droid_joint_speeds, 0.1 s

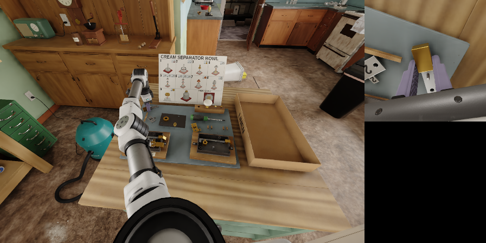R joints -19 79 65 33 117 94 -115, 946 56 24, 0 0 -100, 97 25 0, 23. Torso joints 636. Base. Camera 247 -17 608, 67 -14 -73, -21 -98 0

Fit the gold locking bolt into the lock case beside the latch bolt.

[0.01, 0.05, -0.01, -0.01, -0.01, 0.04, -0.01, 1.00, 0.000, 0.000, 0.000, 0.00]
